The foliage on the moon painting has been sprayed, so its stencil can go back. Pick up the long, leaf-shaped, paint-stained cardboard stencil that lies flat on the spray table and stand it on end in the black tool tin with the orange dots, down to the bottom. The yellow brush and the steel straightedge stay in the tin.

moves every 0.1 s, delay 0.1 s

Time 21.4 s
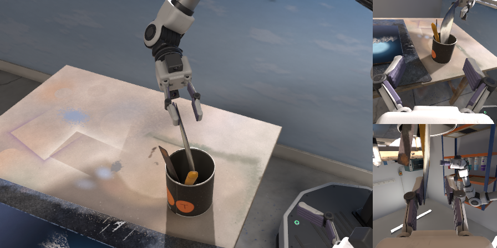C542 R500621393527531409596496527036e537546460 L537625329429514569569494572096e607545296

R501498503500500500507
R500497507
R497493514500500500509
R495488522
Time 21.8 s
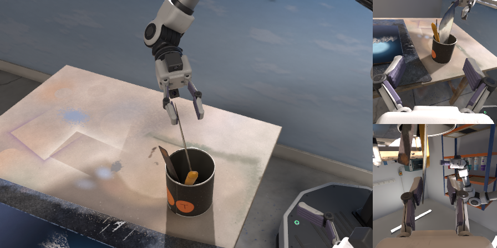C542 R500620394527531409596496527043e537545461 L537625329429514569569494572096e607545296

R493483530
R491478536
R491475538500500500503
R491474537
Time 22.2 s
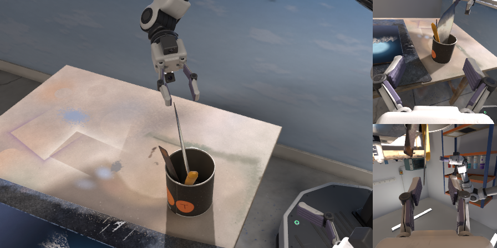C542 R496613407526531409596496526049e538541474 L537625330429514569569494572096e607545296

R493477531
R495483522
R498490512
hold
